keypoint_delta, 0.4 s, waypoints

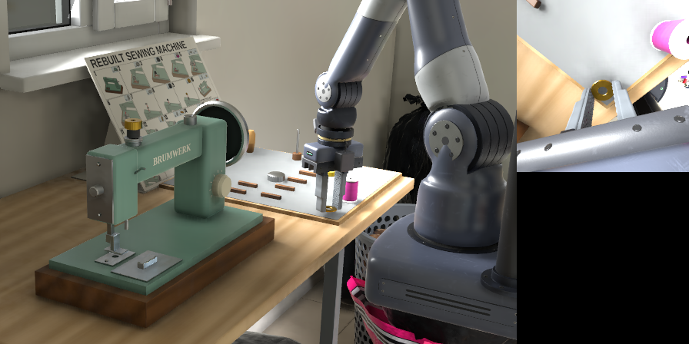R 158 527 1519, -1 100 -1, 84 2 54, 29. Base. Camera 558, 1 29 96, 100 -4 0

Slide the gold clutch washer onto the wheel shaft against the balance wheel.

R484446539463467438410483407 B500500500
